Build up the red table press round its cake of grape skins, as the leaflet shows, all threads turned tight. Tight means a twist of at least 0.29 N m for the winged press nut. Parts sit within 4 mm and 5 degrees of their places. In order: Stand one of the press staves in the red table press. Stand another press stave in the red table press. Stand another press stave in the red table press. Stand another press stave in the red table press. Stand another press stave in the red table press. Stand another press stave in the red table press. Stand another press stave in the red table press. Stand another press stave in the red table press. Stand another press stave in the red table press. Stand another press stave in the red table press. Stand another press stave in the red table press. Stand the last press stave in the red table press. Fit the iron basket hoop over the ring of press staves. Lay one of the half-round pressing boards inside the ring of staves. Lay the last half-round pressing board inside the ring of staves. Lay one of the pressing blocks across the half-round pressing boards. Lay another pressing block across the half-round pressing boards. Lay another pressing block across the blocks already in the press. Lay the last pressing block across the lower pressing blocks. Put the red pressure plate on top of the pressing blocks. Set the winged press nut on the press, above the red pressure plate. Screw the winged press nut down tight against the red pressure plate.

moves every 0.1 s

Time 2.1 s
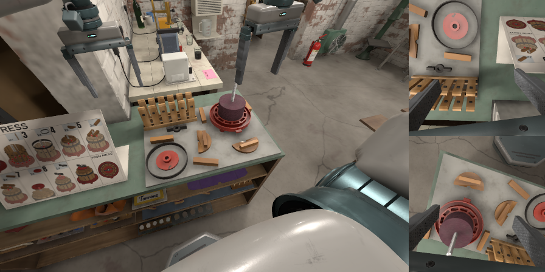C550 R541561363500600500410500457128e612482317 L430571361500600500410500457128e383516291

R500499498 L500499498
B501505505
B504518517
R496498498 B506531530
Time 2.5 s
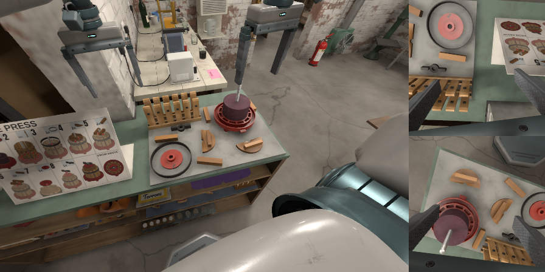C550 R540562363499600500410499457128e612482316 L430571361499600499410499457128e383516292

B507536535
B506530529
B504516516
hold
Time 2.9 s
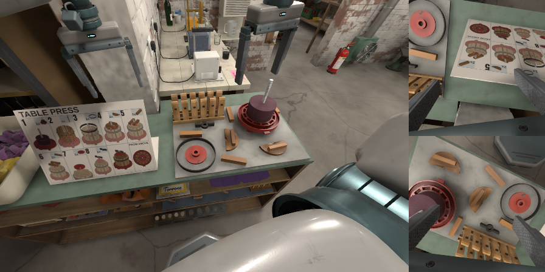C550 R542560363501600500410501457128e616482318 L431572361502600500410501456128e387516292

hold
hold
L495500499
hold
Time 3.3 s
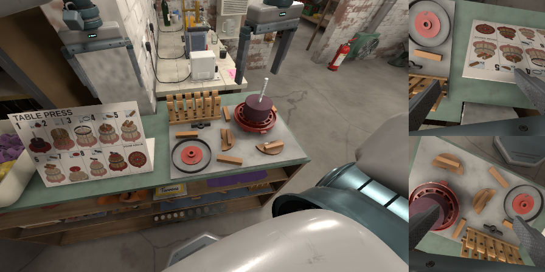C550 R540561363499600500410499457128e611482317 L430571361500600500410499457128e382516291

hold
hold
R504500499
hold
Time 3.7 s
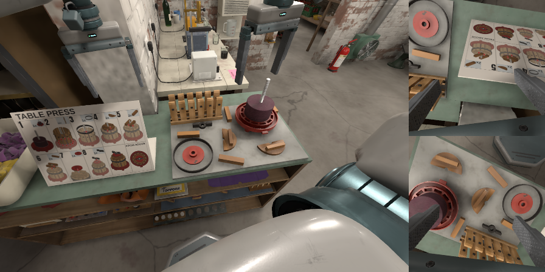C550 R541561363500600500410500457128e612482317 L431571361500600500410500457128e383516291

hold
hold
hold
hold
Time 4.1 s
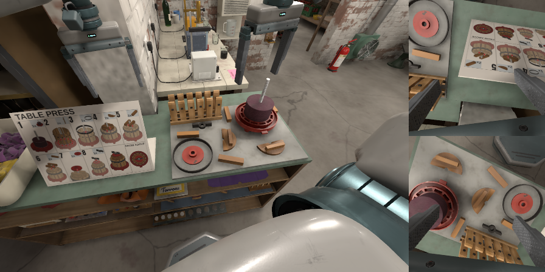C550 R541561363500600500410500457128e612482317 L430571361500600500410500457128e383516291

hold
R502499499500501500500
R503498500500502501500
R505497500501503501500
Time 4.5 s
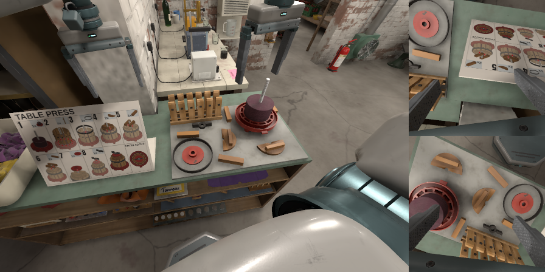C550 R541561363499600500409499458128e612483317 L430571361500600500410500457128e383516291

R506496501501505501500
R509496501501506502500
R511495502501508502500
R513495503501509503500e511505493
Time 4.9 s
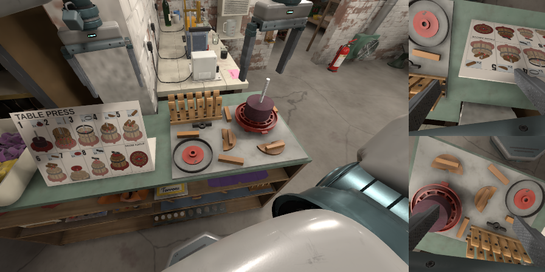C550 R545560364497600501406498465128e616484315 L430571361500600500410500457128e383516291

R515494504501510503500e512505491
R516494504501511504500e514507490
R518494504501512504500e516509490
R519495504501513505500e518511489
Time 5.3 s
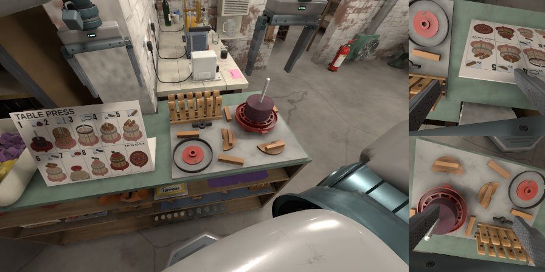C550 R550558366493600503403493477128e621487311 L430571361500600500410500457128e383516291

R521496504501515505500e519513489
R522496504500516506500e520515488
R523497504500516506500e521517488
R523498504500517507500e521519488
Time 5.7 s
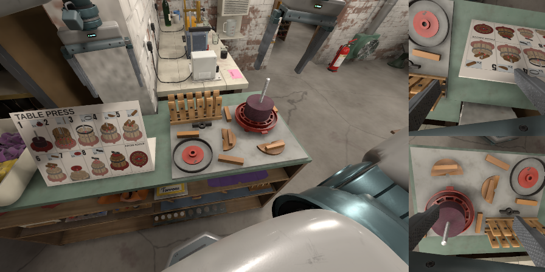C550 R558557368486599505401486495128e628492307 L430571361500600500410500457128e383516291

R523500504499517507500e521521489
R522501504498518508500e521523490
R521503504498518509500
R520504504497518509500
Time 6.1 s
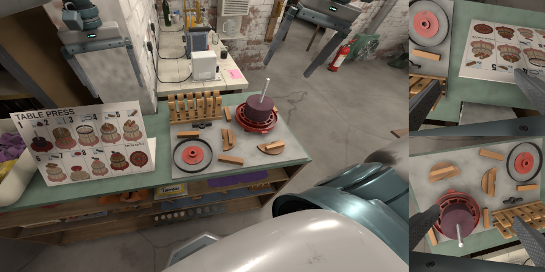C550 R565558370477597507404476516128e636500302 L430571361500600500410500457128e383516291

R519506504497518510500
R517508504496518510500e518532494
R514510505495518510500e516535498
R511511505494517510500e514536501
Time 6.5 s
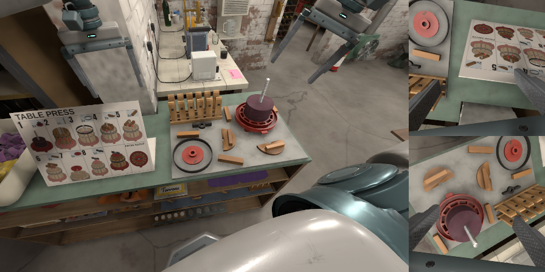C550 R571561372467594508414466537128e643511299 L430571361500600500410500457128e383516291

R507513506493517510500e513537502
R504514506493516511500e510539506
R500514506492515511500e508541509
R496515507492514511500e505540512
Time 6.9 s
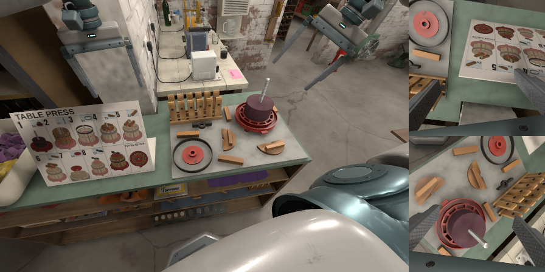C550 R572566375456589507427460555128e647524300 L430571361500600500410500457128e383516291

R491515508491513510500e502540516
R487514509490513509500e499539519
R483513509490512509500e496538522
R479512509490511508500e494538524
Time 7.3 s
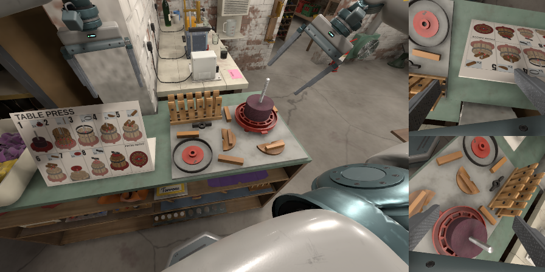C550 R568571378447584505442459570128e648537305 L430571361500600500410500457128e383516291

R475511510490509508500e490535528
R471509510490508507500
R467506510490507506500
R465504510490507505500e481524533 Le502502502
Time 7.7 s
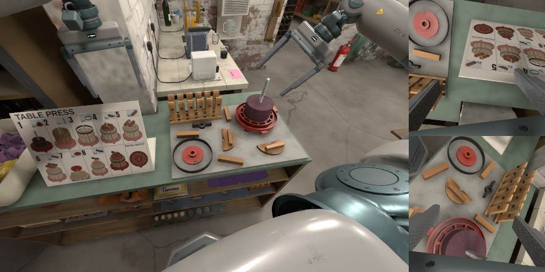C550 R558575382440580500452464580128e644547313 L430571361500600500410500457128e383516291

R463501510490506504500e480520534
R461498509490506503500e477513535
R458496509490505502500e474509537
R458494508491505500500e474503535
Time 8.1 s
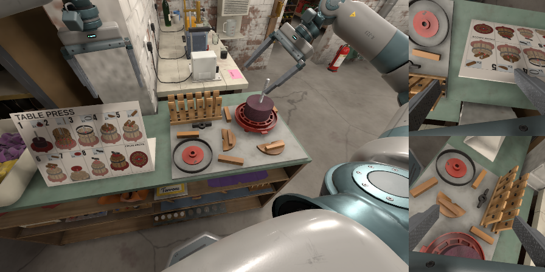C550 R546575386437578494458473587128e637553324 L430571361500600500410500457128e383517291

R459491507492504499500e472501534
R459488506494504498500e472496533
R460487505494504497500e471491531 Le502502502
R461486504495504496500e471487529 Le502502502
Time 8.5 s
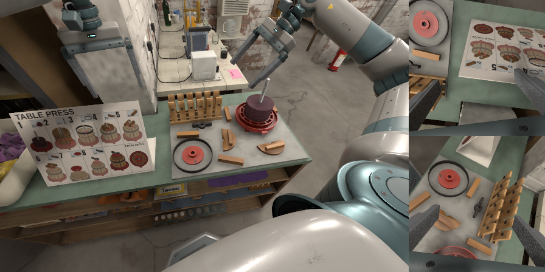C550 R532572388439579491462481591128e628551335 L430571361500600500410500457128e383516291

R463485504495505495500e470483527
R465485503496505494500e471482525
R467486502497504493500e469477524
R470488502498504492500e471477521
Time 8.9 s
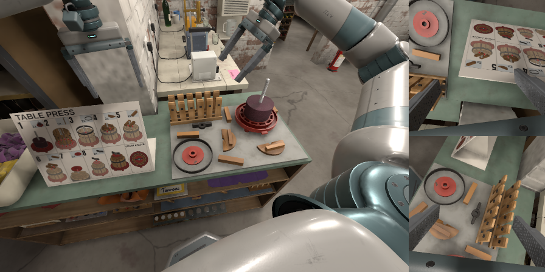C550 R521567390444582489465489593128e619545344 L430571361500600500410500457128e383516291

R474490503498504491500e469474520
R478493503499504489500e472472516
R482497503499504488500e471471515
R486500504500504486500e471470513
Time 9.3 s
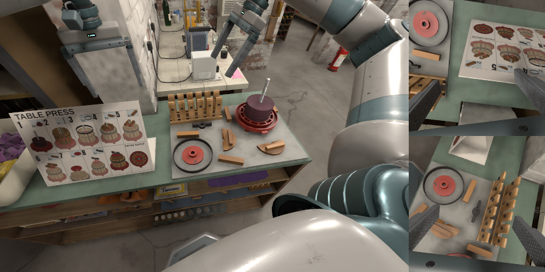C550 R514566391455589490469495595128e609536349 L430571361500600500410500457128e383516291

R491503505500504486500e472471511
R496504506501504485500e473471509
R500504507502504485500e475473507
R503504507502504486500e478475505
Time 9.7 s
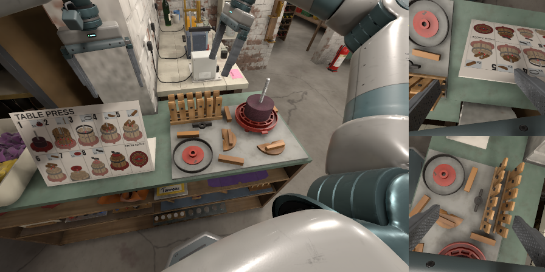C550 R512567394470595492472499596128e601526352 L430571361500600500410500457128e383516291

R505503507502504487500e479477504
R507502507502504487500e481478502
R508500507503504488500e483479501
R509499507503504489500e484480501
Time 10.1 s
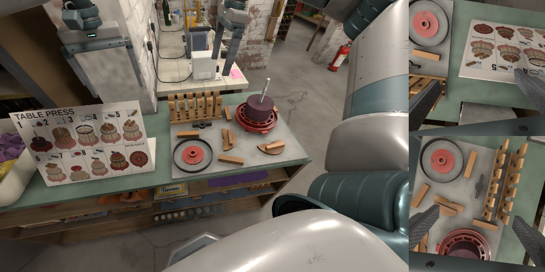C550 R515568397484599495477501597128e596518353 L431571361500600500410500457128e383516291

R509498506503504490500e485481500
R509497505502503491500e486484500
R508497504502503492500e487487500
R507496504502503493500e489489500
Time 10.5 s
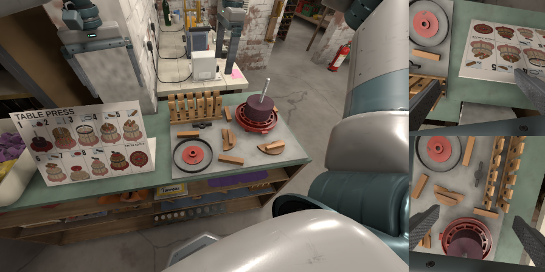C550 R518568399494600498481501598128e592512352 L431571361500600500410500457128e383516291

R506496503502502494500e490490500
R506497503502502495500e492492500
R504497501
R503497500501501498500
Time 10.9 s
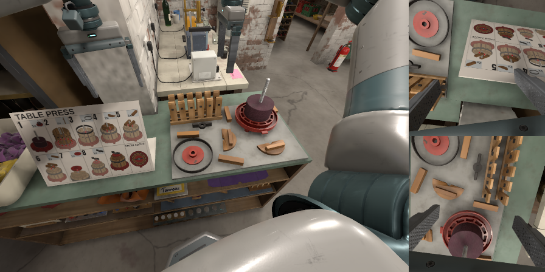C550 R520567400499600500483500599128e590509352 L431571361500600500410500457128e383516291

R501498499
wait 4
R499498497
hold
hold
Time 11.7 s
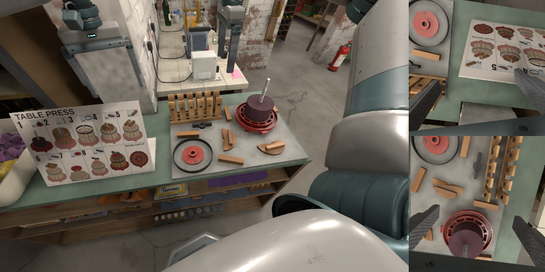C550 R520567400500600500483500599128e590509352 L431571361500600500410500457128e383516291

hold
R500495498500504500500 L498499493
R500493499500509500460 L496499487
R499497500500520500460 L491499475
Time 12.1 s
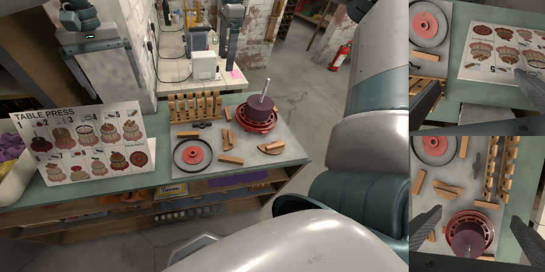C550 R520566400500600500490500599104e590509351 L430571358500600500410500457128e382516290

R499505501500532500460 L487499464
R498513503500542500460e494499502 L483499453
R498519504500549500460e494500502 L481499445
R499522505500552500483e494500503 L480499441
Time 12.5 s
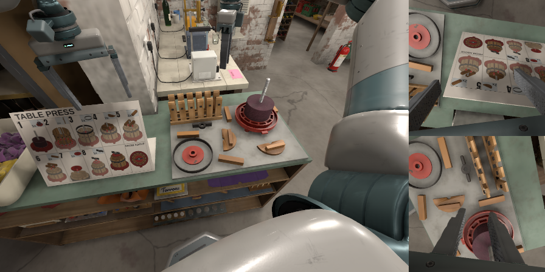C550 R520571402500600500537501593034e589508352 L424571344500600500410500457128e371516281

R499524504500554500500 L479499440
R499524504501554499500 L480499444
R499525504501554499500 L482499450e474500464
R498525505501554500500 L487499461
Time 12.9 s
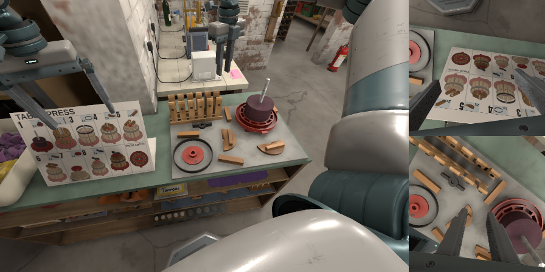C550 R519579404500600500585500553034e588509353 L418571326500600501410500457128e360516267

R499525505500554500500 L491499472
R499524505500554500500e495512507
R499525505500554500500 L498500493
R499525505501554500500
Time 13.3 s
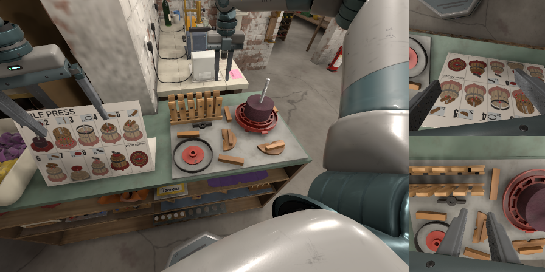C550 R519588406500600499600500493034e587512354 L416571321500600500410500457128e357516262

R499525504501554500500e495513507
R499524504501554500500e496515507 L500499498
R499524504500554500500
R500524505500554500500
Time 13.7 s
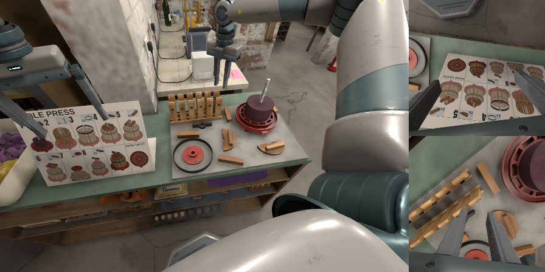C550 R519597408500600500576500435034e586516356 L416571321500600500410500457128e357516262

R499524504500553500500e493514507
R499524504500549500500e495517507
R499523503501544500500
R499520502501533500500
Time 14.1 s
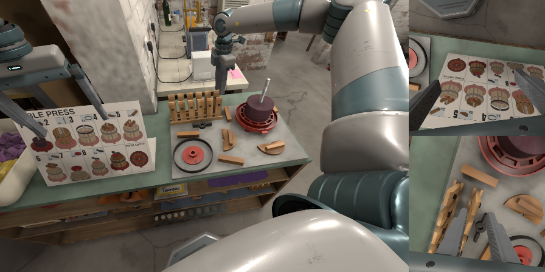C550 R518605409500600500531500405034e585520358 L416571321500600500410500457128e357516262

R500516501501522500500
R500510500500512500500
hold
hold
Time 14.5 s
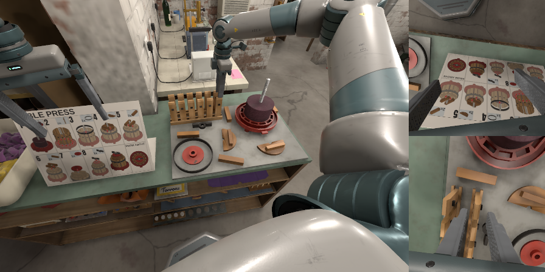C550 R518609410500600500516500401034e584522359 L416571321500600500410500457128e357516262

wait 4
L500499497
hold
hold
hold
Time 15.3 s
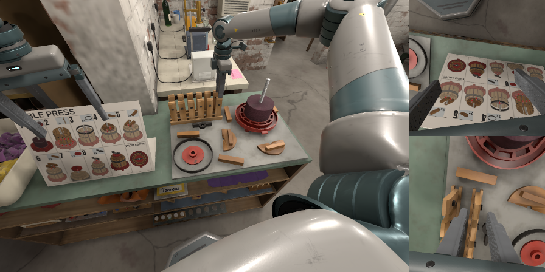C550 R518609410500600500516500401034e584522359 L416571321500600500410500457128e356516262

hold
R501504499
R501510499
R501519499 L500499499
R501526499500499500500
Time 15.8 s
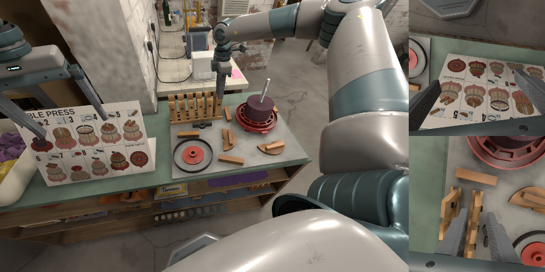C550 R519612410500600500516500401034e584524359 L416571321500600500410500457128e356516262

R501525499
R501520499
R500511498
R500505498
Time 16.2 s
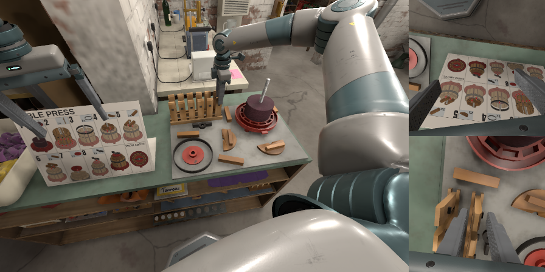C550 R519620410500600500517500401034e584527360 L416571321500600500410500457128e356516262

hold
R500499499500500500467
R500499499
hold
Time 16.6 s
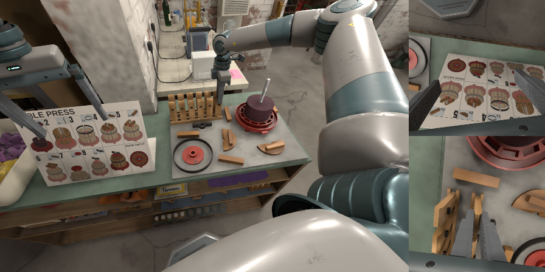C550 R519620410500600500517500401011e584528360 L416571321500600500410500457128e356516262

hold
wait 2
R500493499
R500484499
R500468499
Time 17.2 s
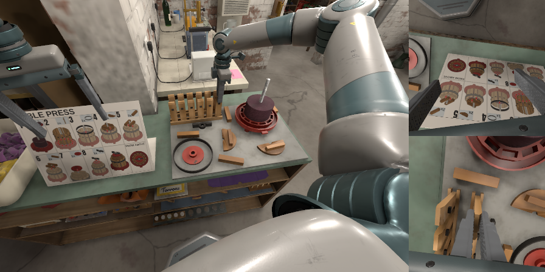C550 R519618410500600500517500401011e584527360 L416571321500600500410500457128e357516262

R500454498
R500442498
R500435499501499500500e498472492
R503432499500498500500e498471491
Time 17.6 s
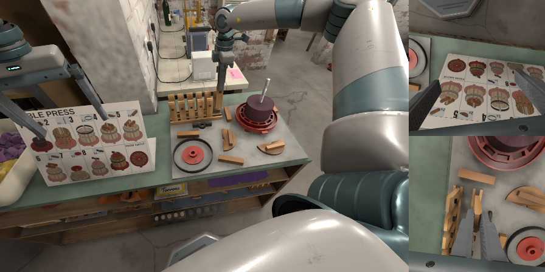C550 R519599410500600500518500402011e586520358 L416571321500600500410500457128e356516262

R507431499500495500500e500472490
R514433498500491500500
R521435498500486500500
R531440498500481500500
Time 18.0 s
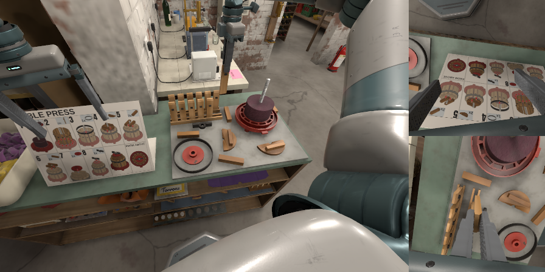C550 R524577410499600500529500404011e588511354 L416571321500600500410500457128e357516262

R539445498500475499500
R549454498500470499500
R555461498500465499500
R561469498500462500500
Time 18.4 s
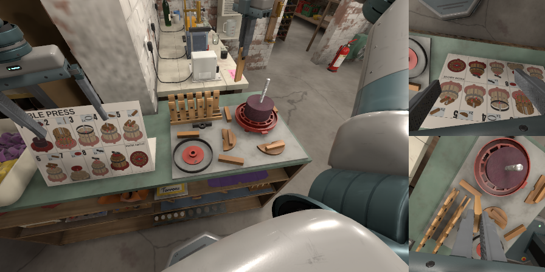C550 R540561410500600500560500420011e597508349 L416571321500600500410500457128e356516262

R563474498500460500500e530504485
R565478498500459499500
R565479498500458499500
R565483497500457499500
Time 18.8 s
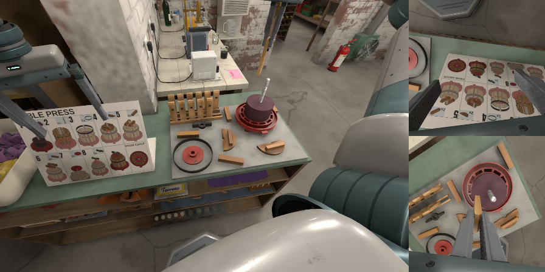C550 R562554410500600500590500457011e608510343 L416571321500600500410500457128e356516262

R565490497500457499500
R562506497500460499500
R556523498500464500500
R544541498500471500500e527528488
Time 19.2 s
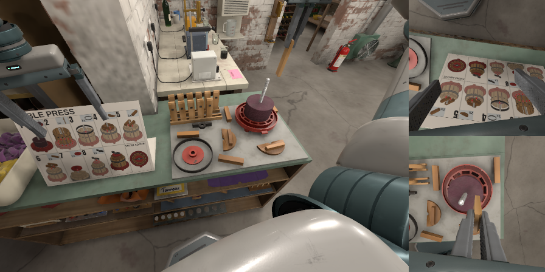C550 R583557409499600500600501501011e618517338 L416571321500600500410500457128e356516262

R531554498500479500500e524529490
R518561498500488499500e519528492
R509565498501494500500e516528494
R503566498501497500500
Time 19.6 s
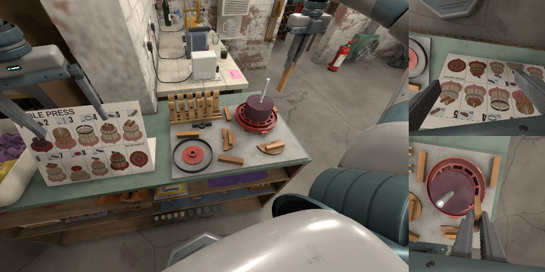C550 R589578409500600500599500516011e625526334 L416571321500600500410500457128e356516262

R500566498
R500563498
R500557498
R499544498
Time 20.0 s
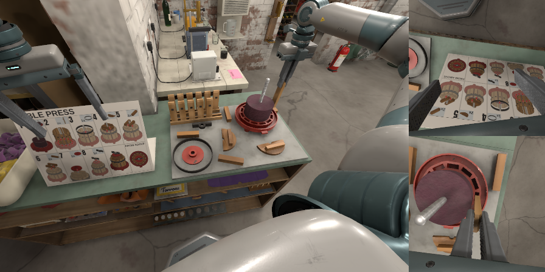C550 R589599409500600500599500517011e628535333 L416571321500600500410500457128e356516262

R499530498
R499515498 L499499498
hold
hold
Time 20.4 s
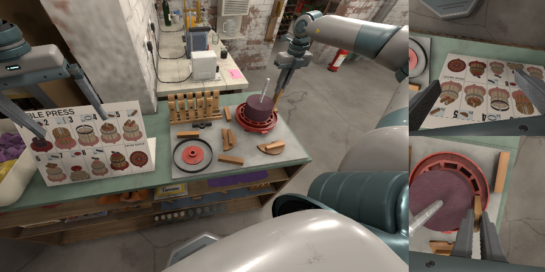C550 R589605409500600500599500517011e629537333 L416571321500600500410500457128e356516262

hold
hold
hold
R499498499
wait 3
R499499499
R499501499
R499502499
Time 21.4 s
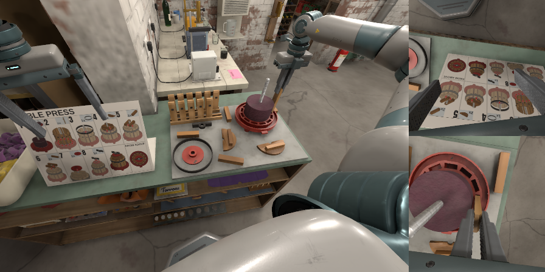C550 R589606409500600500599500517011e629537333 L416571321500600500410500457128e356516262

R499504499
R500504499
R500505499
R500505498
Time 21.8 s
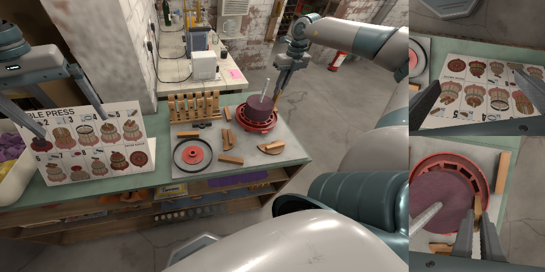C550 R589608409500600500599500517011e629538334 L416571321500600500410500457128e356516262

R500505498
R499505498
R499504499
R499504499
